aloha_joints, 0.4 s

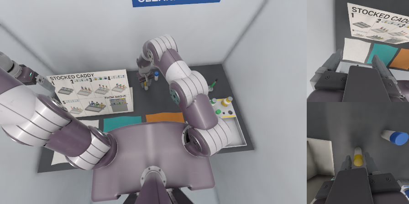R joints -23 64 9 77 0 30 3, 492 -1 68, 0 0 -100, 34 -94 0, 44. L joints 45 26 -8 110 0 52 -45, 337 464 341, 0 0 -100, 0 -100 0, 94. Torso joints 802. Base. Head -6 66. Camera 2 -4 855, 40 -4 -91, -10 -100 0
[0.784, 0.459, -0.133, 1.915, 0.000, 0.901, -0.784, 1.00, -0.408, 1.114, 0.154, 1.351, 0.006, 0.524, 0.060, 0.46, 0.802, 0.000, 0.000, 0.000, -0.099, 1.151]

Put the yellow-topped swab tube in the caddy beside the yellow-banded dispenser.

[0.784, 0.459, -0.133, 1.915, 0.000, 0.901, -0.784, 1.00, -0.408, 1.159, 0.160, 1.320, 0.007, 0.502, 0.060, 0.46, 0.802, 0.000, 0.000, 0.000, -0.099, 1.151]
